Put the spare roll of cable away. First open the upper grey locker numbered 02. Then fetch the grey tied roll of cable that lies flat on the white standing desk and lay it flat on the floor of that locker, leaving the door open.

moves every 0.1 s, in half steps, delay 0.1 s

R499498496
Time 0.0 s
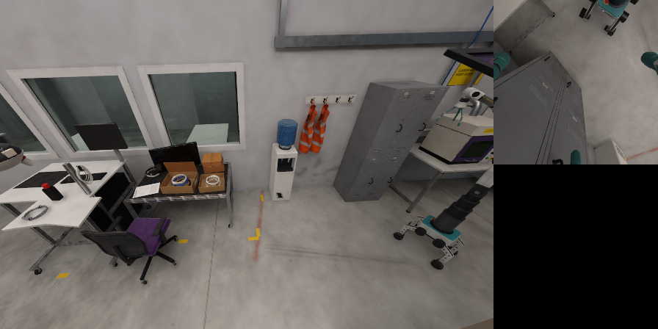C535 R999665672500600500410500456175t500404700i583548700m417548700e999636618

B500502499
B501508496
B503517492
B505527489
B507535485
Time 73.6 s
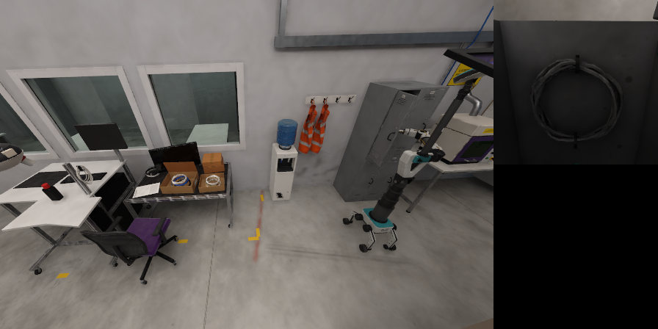C535 R947787759500600501411500545175t500389691i596556691m404556691e994707682

R503470373
R503472369
R502474367e576486442
R504474367e570486441
R508474368e569488437
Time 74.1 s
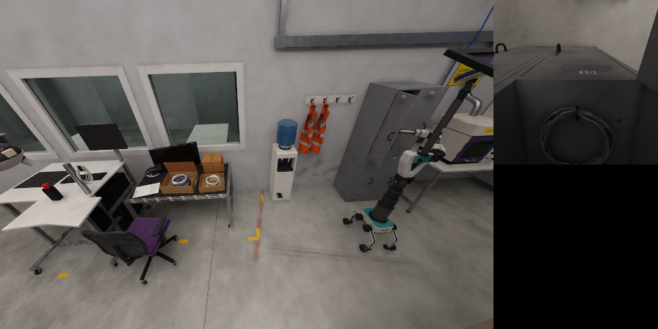C535 R948782735500600501411500545175t500389691i596556691m404556691e999702670

R517476369e568492432
R535476376
R550474382
R555476390
R554478400
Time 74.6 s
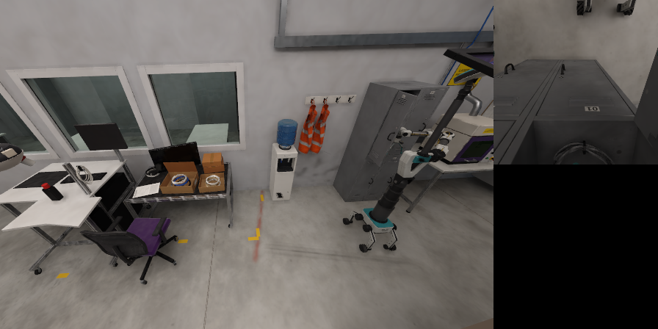C535 R956776705500600501411500545175t500389691i596556691m404556691e999700654

R545482419
R532486440
R517492466
hold
hold
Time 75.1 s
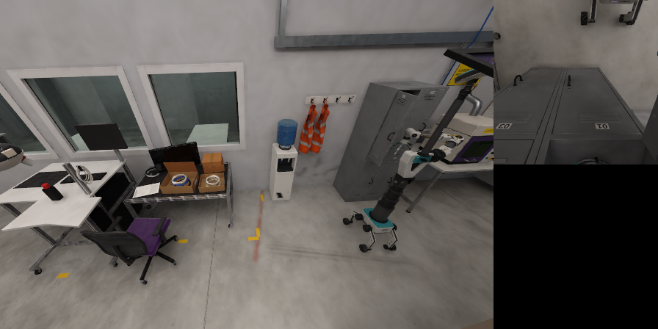C535 R964773691500600500411500545175t500389691i596556691m404556691e999703640

hold
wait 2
R499496496
R501496496
hold
hold
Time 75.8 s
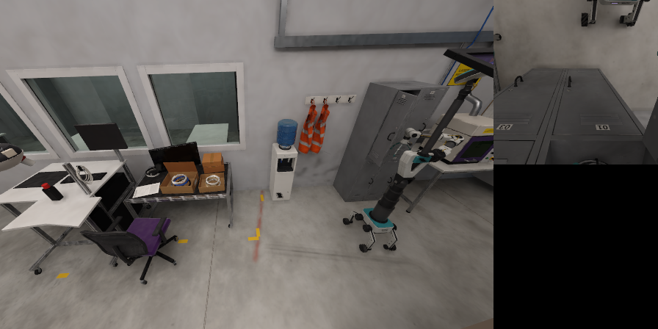C535 R965773690500600500411500545175t500389691i596556691m404556691e999703640

hold
hold
hold
hold
hold
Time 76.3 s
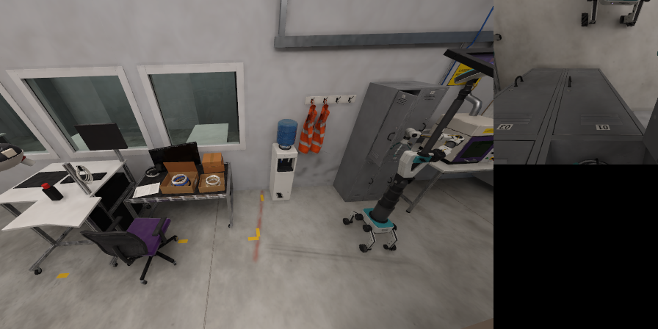C535 R965773690500600500411500545175t500389691i596556691m404556691e999703639

hold
hold
hold
hold
hold
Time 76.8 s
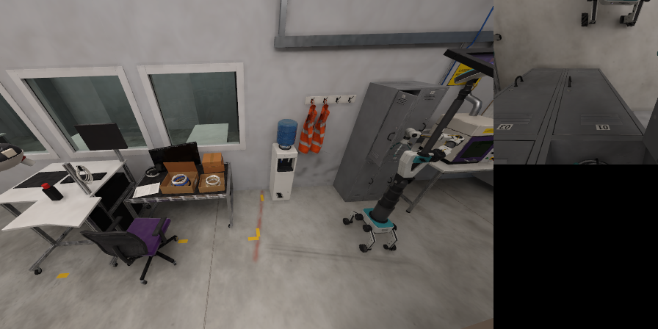C535 R965773690500600500411500545175t500389691i596556691m404556691e999703639

done
